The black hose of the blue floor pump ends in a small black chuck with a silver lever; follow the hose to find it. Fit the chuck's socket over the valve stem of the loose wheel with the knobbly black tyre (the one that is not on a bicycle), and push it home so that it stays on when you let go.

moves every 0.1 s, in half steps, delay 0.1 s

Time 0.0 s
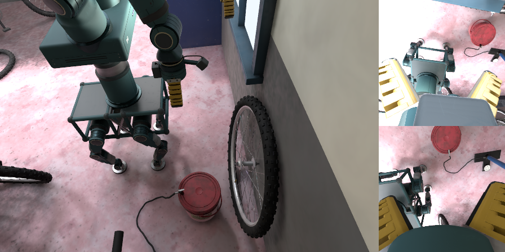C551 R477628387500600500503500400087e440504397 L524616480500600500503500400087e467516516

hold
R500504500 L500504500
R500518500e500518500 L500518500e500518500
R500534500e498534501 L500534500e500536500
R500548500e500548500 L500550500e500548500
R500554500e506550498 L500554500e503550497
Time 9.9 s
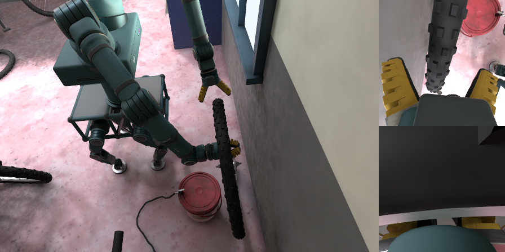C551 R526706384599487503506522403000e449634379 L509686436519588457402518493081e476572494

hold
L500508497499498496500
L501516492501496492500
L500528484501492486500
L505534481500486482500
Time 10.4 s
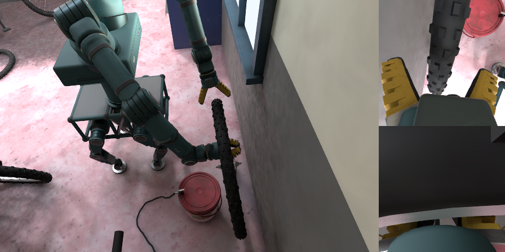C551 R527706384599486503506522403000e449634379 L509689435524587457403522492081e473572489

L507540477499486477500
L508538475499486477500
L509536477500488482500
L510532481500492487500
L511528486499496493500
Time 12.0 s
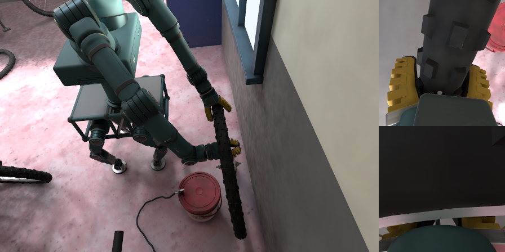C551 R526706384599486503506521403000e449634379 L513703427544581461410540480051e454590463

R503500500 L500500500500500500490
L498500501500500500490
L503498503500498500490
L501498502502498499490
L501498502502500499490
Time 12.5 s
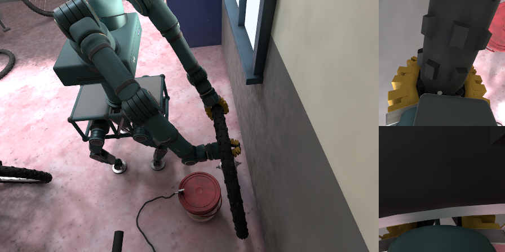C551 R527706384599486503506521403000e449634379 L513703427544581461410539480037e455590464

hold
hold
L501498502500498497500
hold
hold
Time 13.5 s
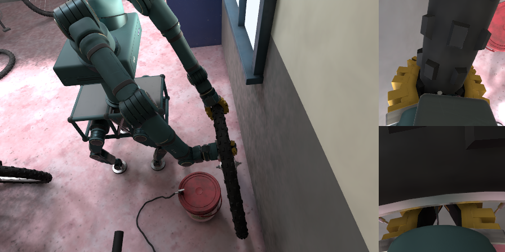C551 R522706383599486505508521403000e447633377 L513703427543581461410539481036e455590464

R475500497
R489496499 L506494501500500500500
R501490502500502500500 L513490503
R513478503500504503500 L521476504500502500500
R514464504500504503500 L523458507498504501500
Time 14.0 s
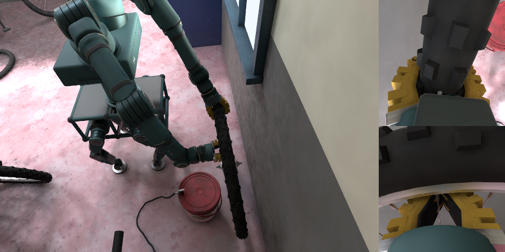C551 R519705383599487506509522403000e446631375 L514703427542582461409538482036e457589465

R514440501498504501500 L521438504498504501500
R508426501498504501500 L515424503
R504414499 L508412501499500498500
R502406499 L504404502
R502402499e491412474 L503400500
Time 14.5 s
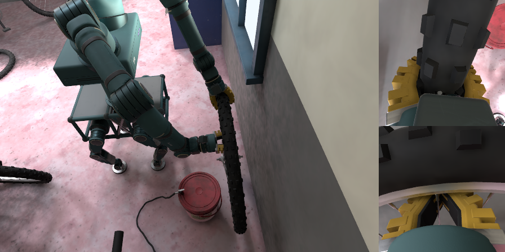C551 R521690384599489503505523403000e448617370 L518686428538583460408536485036e463576474

R500400497 L502400499
R497400497 L500400500
R499400498 L500400500
R499400498 L501402502
R499404496 L500404500
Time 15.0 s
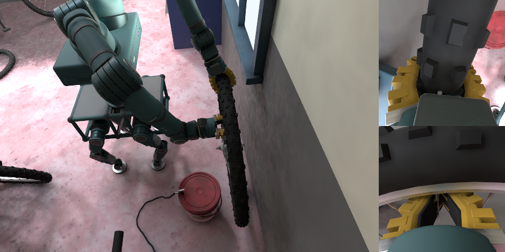C551 R521666384599489503505523403000e445595365 L518662428538583460408535485036e462556482

R495410494497500500500 L497410497
R487424490 L489424493
R476444483498500501500 L479444486497498500500
R467462478497500503500 L468462480
R457478473497500503500 L460476476497498503500
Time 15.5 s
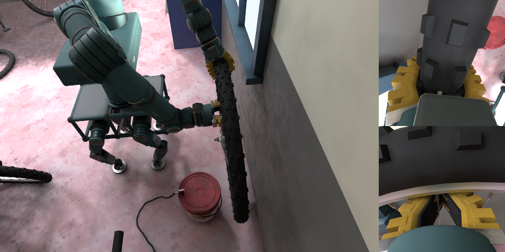C551 R518648381600491503505523403000e441576365 L515645426538583460407535485036e458543489

R452486470498500504500 L454484473
R451492468498500504500 L453490471498498501500
R451492468498500504500 L452492470497498503500
R451494468498500504500 L452492470498498504500
R452494470497500505500 L452492472498498504500
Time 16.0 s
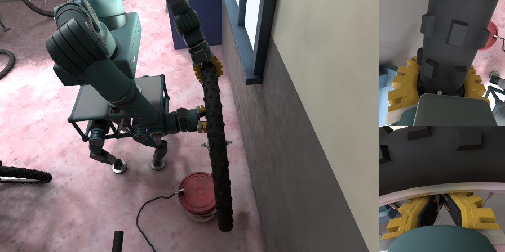C551 R506646374600494503504523403000e434569363 L503643418535584459406531485036e451540484

R451496468497500505500 L452492472498498504500
R451496468499500506500 L452492472
R456500471 L456496474500498503500
R461502475498500504500 L462500479
R469508481 L472504484497498503500
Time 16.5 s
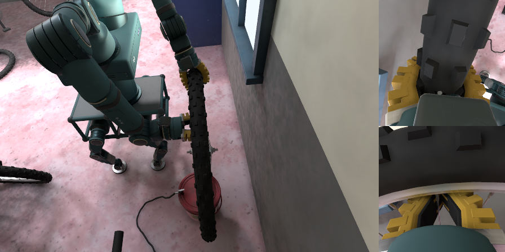C551 R494647367600498503504523403000e427565361 L491643411532586460405528485036e444539478

R479508486 L481508490
R489510493 L491506495
R497506497498500501500 L497502500
R500502500 L500498503
hold
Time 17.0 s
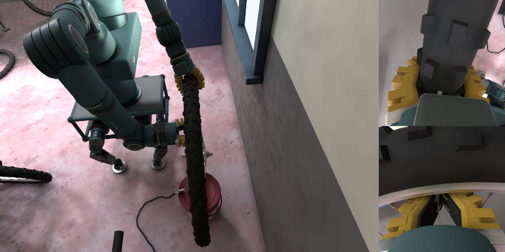C551 R491650364600500504503523403000e425567360 L488646409531586459405527485036e442540475

hold
hold
R497498500 L500496503
R497504500 L500500503
R499508498 L500504503
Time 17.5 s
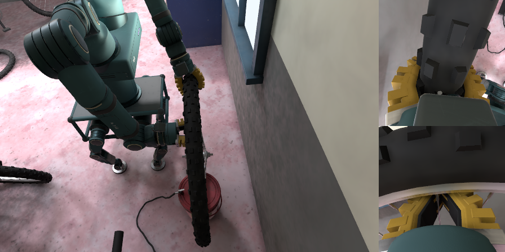C551 R490650364600500504503523403000e425567360 L488647409531586459405527485036e441540474

R499508498 L500504500
R499508498 L501504502
R500508500 L500504503
R500508500 L500504503
R498498501500500500500 L498494501500500500500
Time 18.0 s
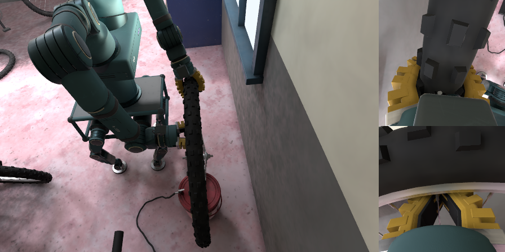C551 R491653364600500504504522403000e425570359 L488649409531586459405527484036e442542473

R497498500
L500494500
hold
hold
hold
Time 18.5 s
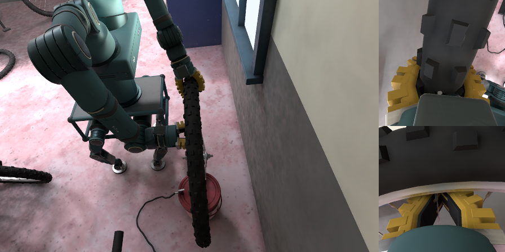C551 R490653364600500504504523403000e425570359 L488649409530586459405526485036e442542473

R503500500498500501500 L501496502500498500500
R506500501 L506496501
R517502502498500504500 L517498502500500503500
R528504503498500507500 L531500503499500506500
R545506502499500511500 L548504505499500508500
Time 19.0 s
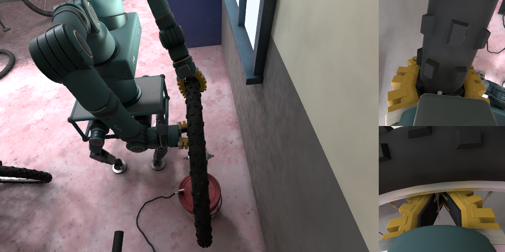C551 R493653364600501504503522402000e426570360 L490649409529587459404525485036e444543474

R558506502500502513500 L558506504499498511500
R567506502499502514500 L568508504497500513500
R568508504499500514500 L571508504497500513500
R568512504500500516500 L572516503497500513500
R567514502500500516500 L571516501497498513500
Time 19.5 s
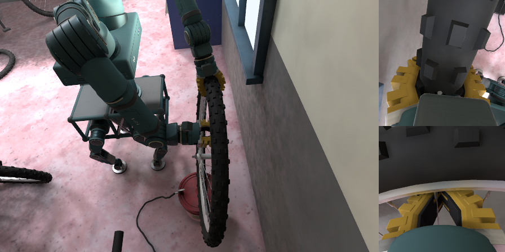C551 R509655365599513503500521402000e434568363 L507651409518590460402513485036e464554486

R562512503499500514500 L564518502497498513500
R552512501500500513500 L554516503498498510500
R536508499500500510500 L537512501498498507500
R520504499 L523510499498498504500
R507502496500502503500 L510506500
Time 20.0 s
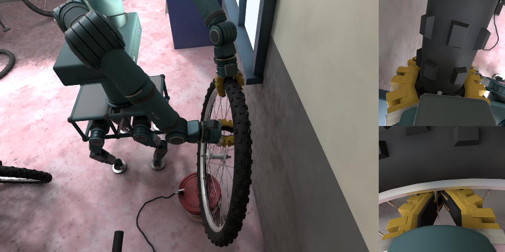C551 R523658366597523504498521402000e442569367 L521654410509591459401503484035e474570492

hold
R497500497
hold
R496500498500500500513
R496506498
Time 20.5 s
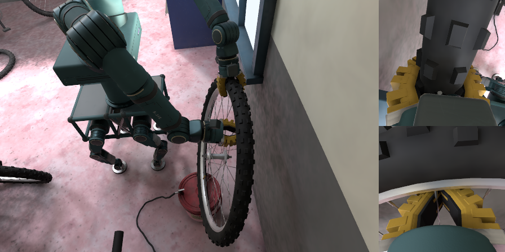C551 R523658366597524503497521402000e443569368 L522654410509591459401502484035e475572492

R494510499
R494512499
R494510499
R498504501
R497500500
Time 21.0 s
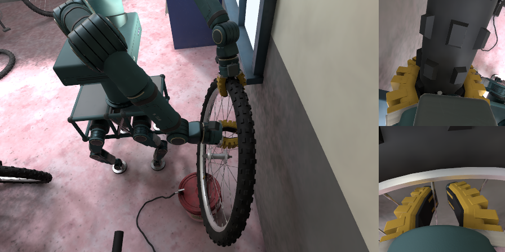C551 R523660366597524503497522402015e443570367 L522654411509591459401502483035e475572492

R492498499
R479494499
R460490499
R442490498498498501503
R426502501497498505500
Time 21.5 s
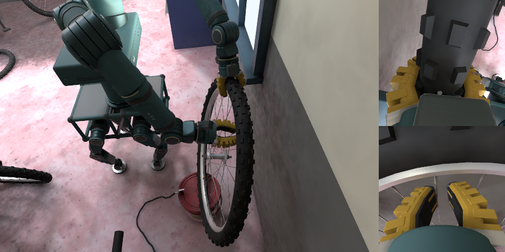C551 R517659366597524503498521402016e441568367 L522654410509591459401503485035e475572492

R418518507496498511507
R419540515495498517500
R420558519495496522500
R424570524495494525500
R427570524495494525505
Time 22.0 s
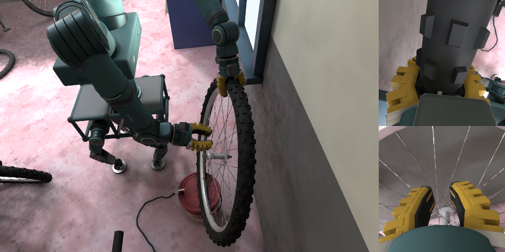C551 R498666369593536504497517402024e435566364 L522654410509591459401502483035e475572492

R424572524493496526500
R425572522492496525500
R427574521492496525500
R431576520493496523500
R442582514495496522500
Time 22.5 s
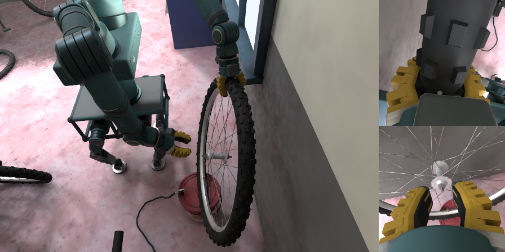C551 R476687375582558504498510401030e435574362 L522654410509591459401502483035e475572493

R454590507495496519503
R464598501496498514500
R470600498497498513504
R472600497497498513500
R472602497496498514505
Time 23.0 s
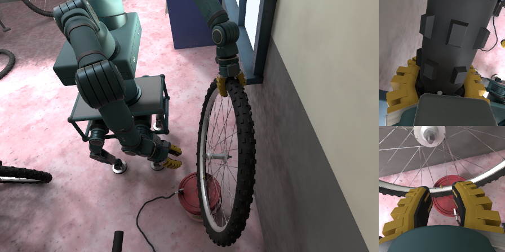C551 R466712377572569505500507400035e437593361 L522654410509591459401502483035e475572493

R471602496494498512500
R471604496494498512500
R472602497497498513500
R472602497497500513500
R471602496496500514500
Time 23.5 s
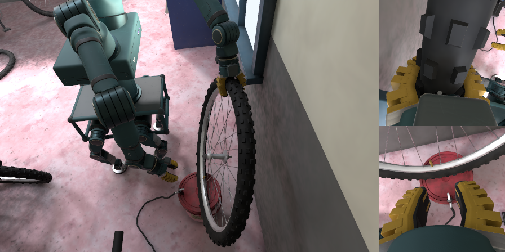C551 R458739376565576504502504400037e437616364 L522654410509591459401502483035e475572493

R471602496496498514500
R472602497496498514500
R472600497494498512503
R472600497496498511500
R475590497496500511500
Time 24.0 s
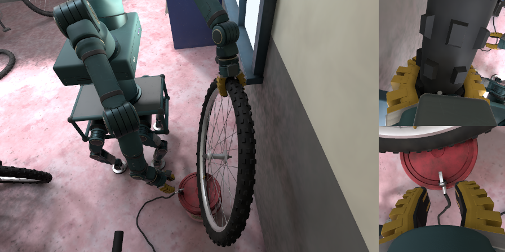C551 R451766375556583502504500400037e433639372 L522654410509591459401502483035e475572493

R480568498498500510500
R487546500498500507500
R493522498
hold
hold
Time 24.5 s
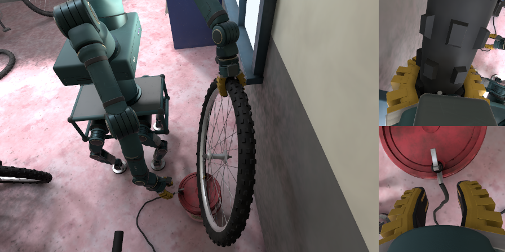C551 R447779375551586501504499400042e428653381 L522654410509591459401502483035e475572493

hold
R506506501500498500491
R510514502498498501488
R515526503500498503500
R519532505500498503489
R521534504
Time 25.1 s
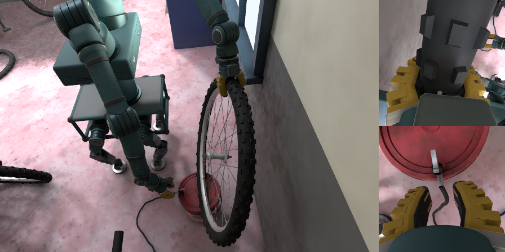C551 R449782375550586501505499400031e428656383 L522655410509591459401502483035e475572493

R518530503500498503497
R514526501
R513522503500500500500
R509516505e471522516
R506510501e463514502
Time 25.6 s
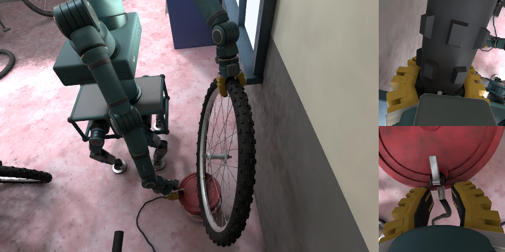C551 R453789376549587502507499400028e426664393 L522655410509591459401502483035e475572493

R502504493e473506496
hold
hold
R500500500500500500472
hold
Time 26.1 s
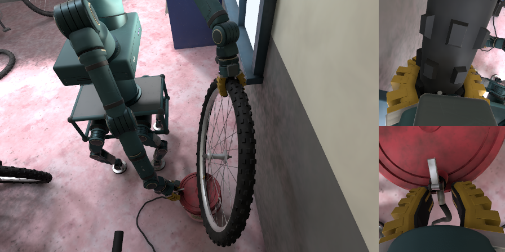C551 R454791376549587502506499400028e421666393 L522655410509591459401502483035e475572493

R500500500
hold
hold
hold
hold
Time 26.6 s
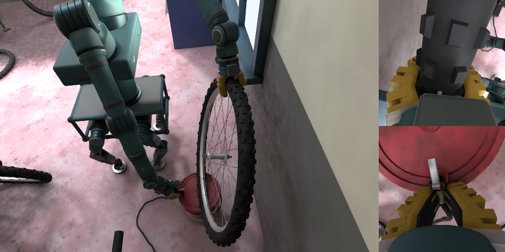C551 R454791376549587502506499400007e421666393 L522655410509591459401502483035e475572493

hold
R500496500
R500490500
R501480502
R504470502501500502500
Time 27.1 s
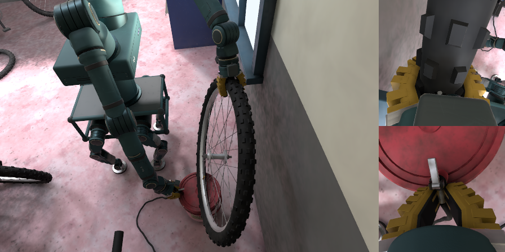C551 R454790376549587502506499400007e421665391 L522655410509591459401502483035e475572493

R512464508502500506500
R521464516504500512500
R534464526505498516500
R540466530506498521500
R542466533508500522500
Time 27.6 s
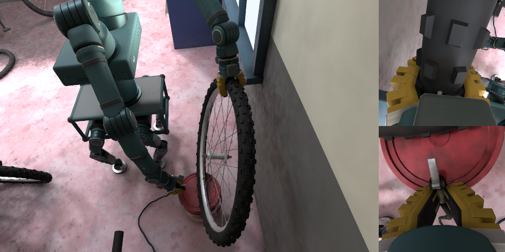C551 R457782378544590504506501400007e427653381 L522655410509591459401502483035e475572493

R541468534508500522500
R542470530508500519500
R537480524505500516500
R534492513503500510500
R530502509502500506500
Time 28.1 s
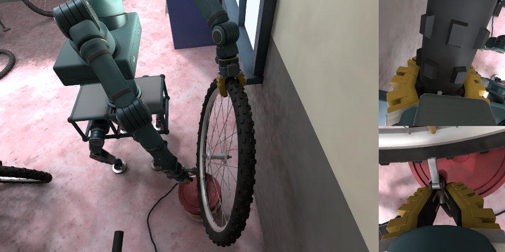C551 R469774386526596510505509401007e441643380 L522655410509591459401502483035e475572493

R520506502
R514504501
R507502499
hold
hold
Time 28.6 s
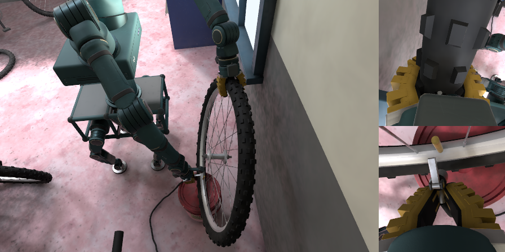C551 R474774387523597511505510401007e441646381 L522655410509591459401502483035e475572493

hold
R502502506503500500500
R508504506507500499500
R509504498508500501500
R506500492
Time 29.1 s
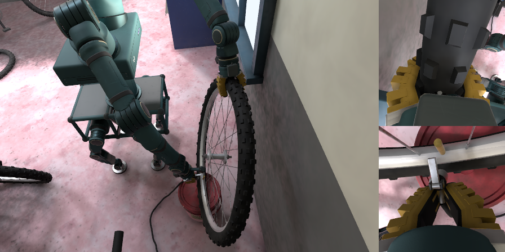C551 R475775388523597512505511401007e436648381 L522655410509591459401502483035e475572493

R505500496502500499500
R506500498
R504502499
R506502501
Re493506504
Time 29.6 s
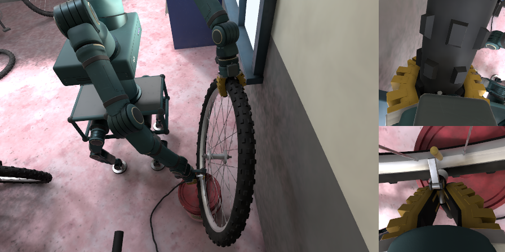C551 R477775387523596515505514401007e432651380 L522655410509591459401502483035e475572493

R500500500e500500500 L500500500500500500500
hold
hold
hold
hold
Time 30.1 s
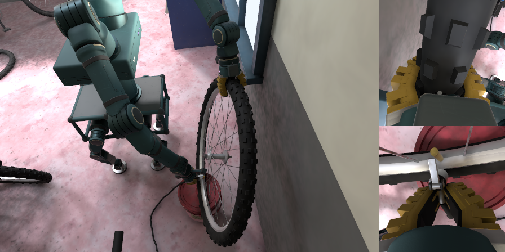C551 R477775387524596515505514401007e431651381 L522655411508591459402501482035e475572493

hold
R503500500502502499500
R506500501503504497500
R506498501502506493500
R506496501501504489500
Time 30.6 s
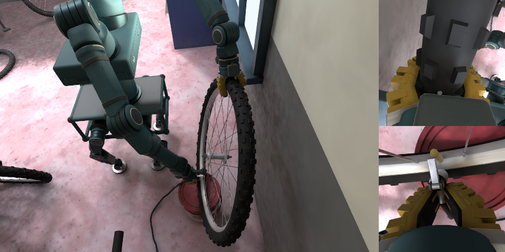C551 R477775387525596516503515401007e430651381 L522655410508591458401501483035e475572493

R506496501501504489500
R503496500501504489500
R503496500501504489500
R502496499500504490500
R500498500499502493500
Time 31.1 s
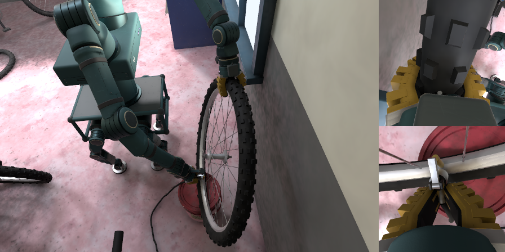C551 R478774387535592515501516401007e426652379 L522655410508591459402501483035e475572493

hold
hold
hold
R493498498501498504500
R483496498500494510500
R475498497500492516500
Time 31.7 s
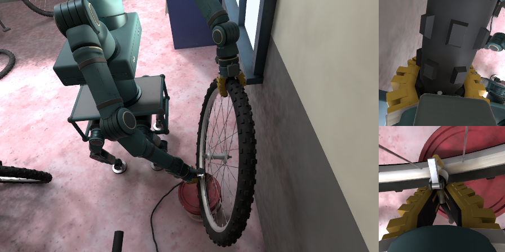C551 R478774387536592515502516401007e425652379 L522655410508591459402501483035e475572493

R470504498501490520500
R472514497501494523500
R477524498499498521500
R489530499498500517500
R494530499499500514500
